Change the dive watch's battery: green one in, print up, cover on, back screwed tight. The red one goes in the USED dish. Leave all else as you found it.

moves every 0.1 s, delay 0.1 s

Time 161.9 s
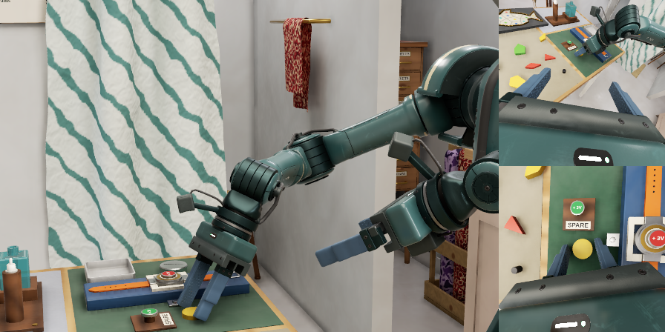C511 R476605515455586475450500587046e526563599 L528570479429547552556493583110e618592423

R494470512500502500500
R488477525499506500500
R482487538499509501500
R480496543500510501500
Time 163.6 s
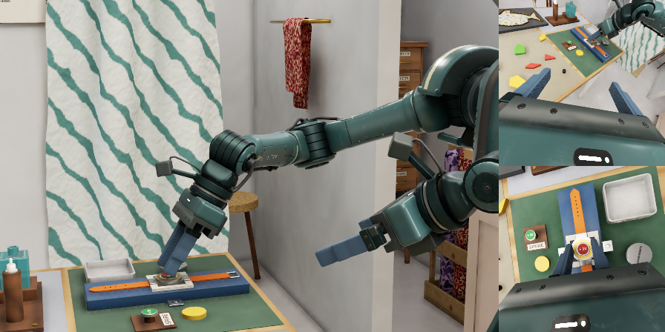C511 R465601539450585483468500595033e529560613 L528570479429547552556493583110e618592423

hold
hold
R500500501500500500484
hold
hold
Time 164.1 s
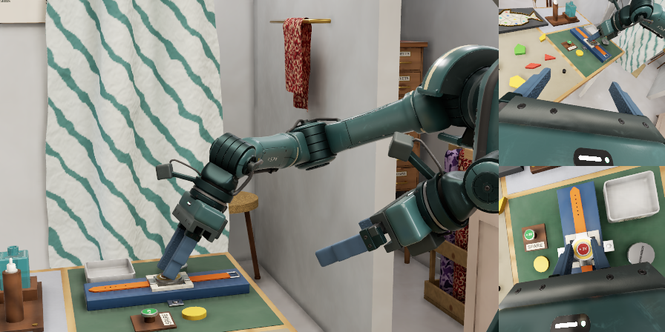C511 R465601539450585483468500595026e530560613 L528570479429547552556493583110e618592423

hold
hold
R500501500500500500492
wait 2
R499494500
R498488501
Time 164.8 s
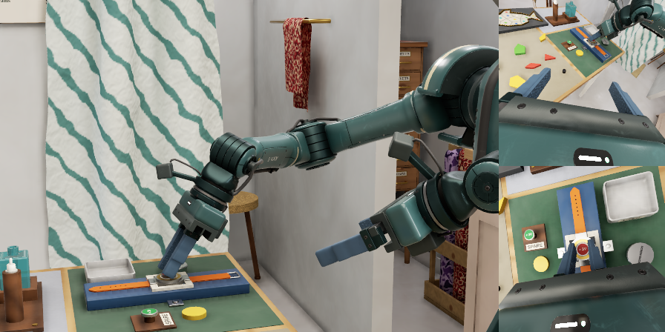C511 R465600539450585483468500595022e529560613 L528570479429547552556493583110e618592423

R489485507500502500500
R479488514500504500500
R469493521499505500500
R463497526499506500500
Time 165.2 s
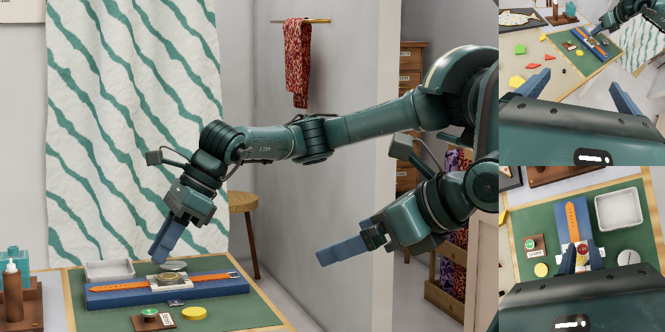C511 R457596544450585485472500596022e528557613 L528570479429547552556493583110e618592423

R460499529500507501500
R461500527500507501500
R467504523500506500500
R473507519500505500500
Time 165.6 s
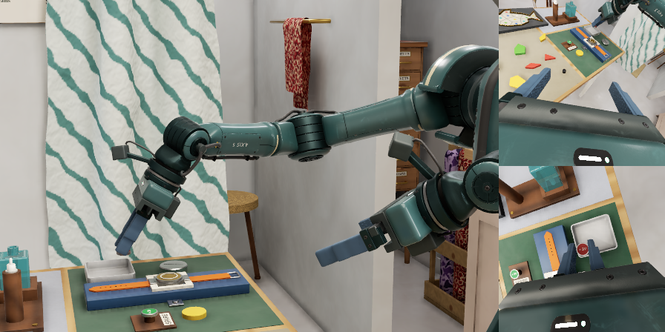C511 R441596555448585490482501598022e526555609 L528570479429547552556493583110e618592423

R484512511
R494514504
R500510501
hold
